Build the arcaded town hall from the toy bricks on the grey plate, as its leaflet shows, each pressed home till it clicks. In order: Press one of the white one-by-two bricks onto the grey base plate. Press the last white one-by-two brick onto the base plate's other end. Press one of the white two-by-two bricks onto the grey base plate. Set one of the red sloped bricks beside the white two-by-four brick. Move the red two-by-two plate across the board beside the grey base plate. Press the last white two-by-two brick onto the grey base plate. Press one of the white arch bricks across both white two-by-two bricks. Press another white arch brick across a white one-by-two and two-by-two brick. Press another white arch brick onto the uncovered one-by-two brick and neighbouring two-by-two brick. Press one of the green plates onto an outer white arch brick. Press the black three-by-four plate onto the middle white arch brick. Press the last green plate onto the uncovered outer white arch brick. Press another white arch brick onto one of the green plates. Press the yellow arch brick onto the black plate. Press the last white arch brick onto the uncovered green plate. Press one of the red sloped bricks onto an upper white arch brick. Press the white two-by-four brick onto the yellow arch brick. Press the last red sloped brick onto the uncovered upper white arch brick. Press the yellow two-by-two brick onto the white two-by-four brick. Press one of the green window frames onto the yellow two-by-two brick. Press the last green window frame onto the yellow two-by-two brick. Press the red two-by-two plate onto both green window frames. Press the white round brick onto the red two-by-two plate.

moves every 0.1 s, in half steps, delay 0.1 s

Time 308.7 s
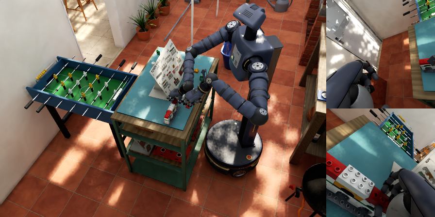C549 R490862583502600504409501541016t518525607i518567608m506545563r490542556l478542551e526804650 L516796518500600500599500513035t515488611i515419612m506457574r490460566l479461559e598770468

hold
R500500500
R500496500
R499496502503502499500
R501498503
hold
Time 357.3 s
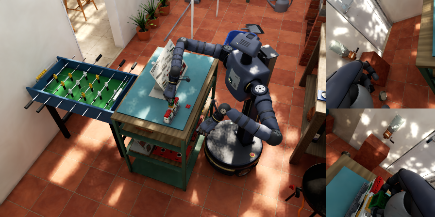C549 R486846569500600500457500410015t515525624i515566626m507545562r490543556l478542551e510797670 L536842498500600500595500532035t515488611i515419612m506457574r490460566l479461559e626816466

Rt500498500i500503500
Rt500497500i500503500
R500496500t500494500i500507500m500499503r500499502l500499501
R500486500t500494500i500508500m500499506r500498506l500499503
R500472500t500496500i500506500r500499504l500499503
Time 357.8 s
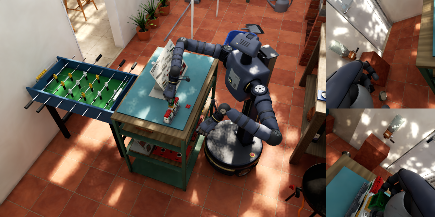C549 R486845569500600500457500410024t515520624i515572626m507545564r490543557l478541552e510797670 L536842498500600500595500532035t515488611i515419612m506457574r490460566l479461559e626816466

R500456500m500500506r500497504l501498506e505478498
R500446500m500500506r500499504e506474496
R500452500m500499505r500499504l500500503e506476496
R500464500t500501500r500500502l500500502
R500482500r500500502
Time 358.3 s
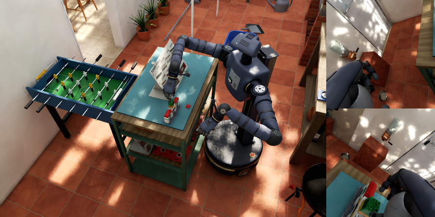C549 R486834569500600500457500410028t515517624i515577626m507544573r490540564l478539558e512792669 L536842498500600500595500532035t515488611i515419612m506457574r490460566l479461559e626816466

R500494500m500500501
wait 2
Rt500499500i500501500
Rt500493501i500508501 L500500500
Rt500482501i500519500
Rt500475500i500524499
Rt501478498i501520497
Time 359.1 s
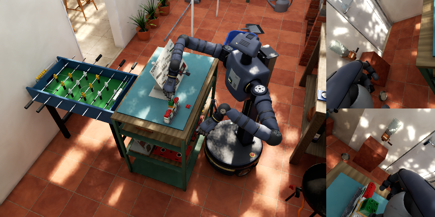C549 R486832569500600500457500410039t515511625i515585627m507543574r490540566l478539559e512791669 L536842498500600500595500532035t515488611i515419612m506457574r490460566l479461559e626816466

Rt500486497
hold
hold
Rt500499500i500501500
hold
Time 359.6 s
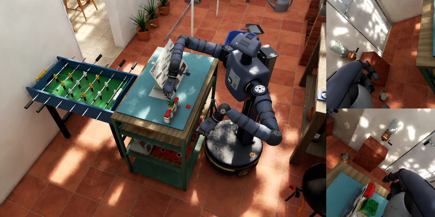C549 R486832569500600500457500410071t515488623i515605624m507543574r490540566l478539559e512791669 L536842498500600500595500532035t515488611i515419612m506457574r490460566l479461559e626816466

R504496502t500513502i499488502
R510486507t500517501i499488502
R524486516t500514499i500489501
R547502527t500509494i500489492
R564524537t500510488i500490489
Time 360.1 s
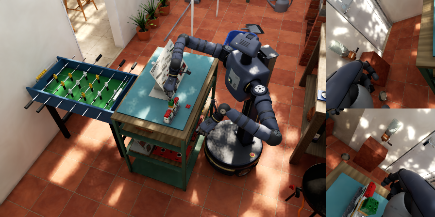C549 R488831570500600500457500410051t515503624i515594626m507543574r490540566l478539559e513790671 L535842498500600500595500532035t515488611i515419612m506457574r490460566l479461559e626816466

R574548544500502500500t501511484i501488483e513506553
R573570546t501510487i501491488e512514550
R567584541t500504497i501496498m500500499e507526541
R555596533t499499499i500500498m499500500e501540527
R543604525t500503498i501497498e496544518
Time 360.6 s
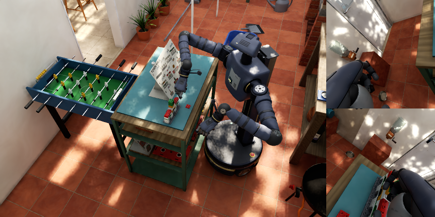C549 R507845581499600500456499410028t516517608i516577609m507543574r490540566l478539559e515793684 L536842498500600500595500532035t515488611i515419612m506457574r490460566l479461559e626816466

R533602518t501511495i502489494m500500498r500500498l501500499
R521592512t501502499i500499500m501500500r500500501l500500501
R510576507500502500500m500500501r500500501
R504556502i499505502r500500501l500500501
R503538499
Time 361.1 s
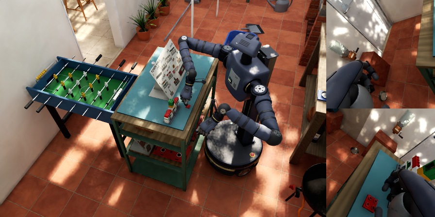C549 R515871586500600500456500410023t517521606i517574608m506543574r490540566l478539560e514806687 L535842498500600500595500532035t515488611i515419612m506457574r490460566l479461559e626816466

R500518500
hold
hold
hold
hold
R500514500
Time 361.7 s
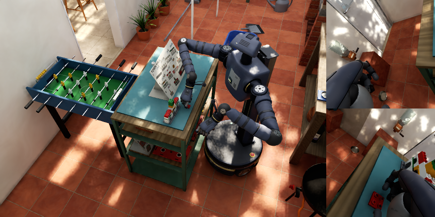C549 R515876586500600500456500410026t517519607i516575608m506543575r490540566l479539560e513810686 L536842498500600500595500532035t515488611i515419612m506457574r490460566l479461559e626816466

R498526499e497508492
R498528499
R500520500
hold
R502504501
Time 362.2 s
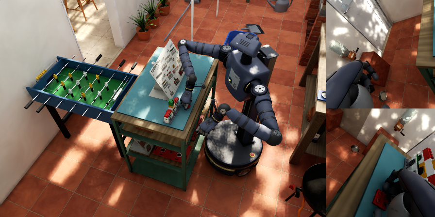C549 R515881586500600500456499410026t517519607i516575607m506543575r490540566l479539560e513812685 L535842498500600500595500532035t515488611i515419612m506457574r490460566l479461559e626816466

hold
hold
Rt500505500i500495500
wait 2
Ri500495500
hold
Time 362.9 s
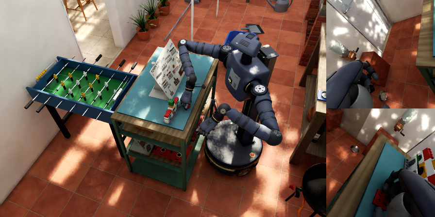C549 R515881586500600500456499410020t516522607i517571607m506543575r490540566l479539560e513812685 L536842498500600500595500532035t515488611i515419612m506457574r490460566l479461559e626816466

Rt500498500i500495500
Rt500496500i501495500
hold
Ri501495500
Ri500496500
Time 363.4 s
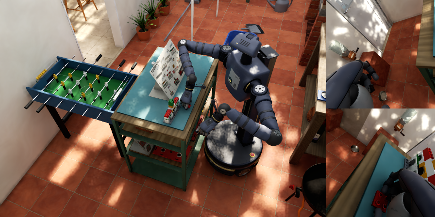C549 R515881586500600500456499410020t516520606i518565607m506543575r490540566l479539560e513812685 L536842498500600500595500532035t515488611i515419612m506457574r490460566l479461559e626816466

Ri499500500
Rt500503499i500499499m500500499r500500499l500500499
Rt501507499i501496498m500500497r500500497l501500497
Rt501508499i501494498
R500498500i501493498m500500497r500500497
R501494498t500505498i501492497m501500497r500500497l501500497
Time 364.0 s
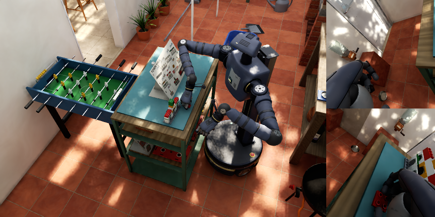C549 R515881586500600500456500410017t517522606i518565607m506543572r490540564l479539557e513812685 L536842498500600500595500532035t515488611i515419612m506457574r490460566l479461559e626816466

R501486498m501500497
R500476500m500500497r500500497
R497456501499500497500m500500497r500500497l500500498
R495430497500500496500
R482406491498500495500m500500497r500501497l500501498
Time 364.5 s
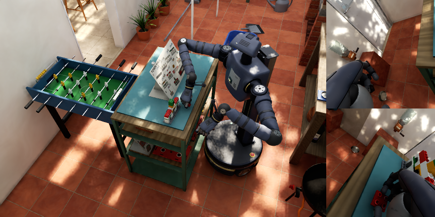C549 R515876586501600500456500410016t517524607i517565608m506543568r490540560l479539554e513809686 L535842498500600500595500532035t515488611i515419612m506457574r490460566l479461559e626816466

R469390485496500494500
R456388477497500492500e507448494
R441394470497498492500m500501498r499501499l500501499e502452477
R428406461497498492500
R415422455497500492500
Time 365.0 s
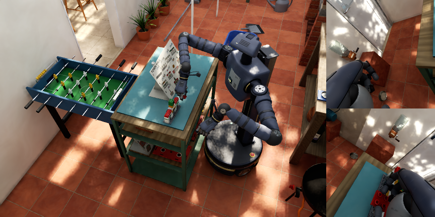C549 R505847581507600497456500410016t517524607i517565608m506544564r490541557l479540552e515795685 L536842498500600500595500532035t515488611i515419612m506457574r490460566l479461559e626816466

R415452455496500494500t498504497m500501499r500501499l500501499
R423488461496500494500
R446516474497500496500
R475534488e493514486
R496532498
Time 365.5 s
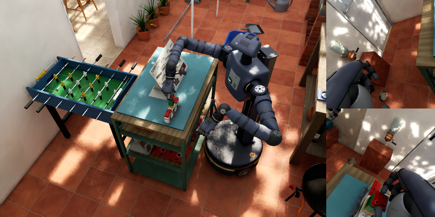C549 R485837570513599495457501410017t517524607i517566608m506545563r490542556l478542551e511796672 L535842498500600500595500532035t515488611i515419612m506457574r490460566l479461559e626816466

hold
R501504503
hold
hold
R499502497508502502500
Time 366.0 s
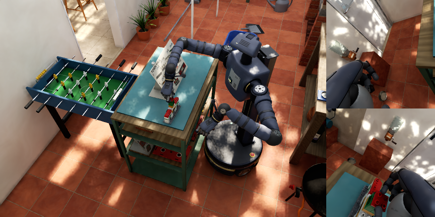C549 R485842570513599494457500410017t517524607i517566608m506545563r490542556l478542551e510797671 L536842498500600500595500532035t515488611i515419612m506457574r490460566l479461559e626816466

R498504495516504503500
R500504496512504503500
hold
R499506502
R499508502
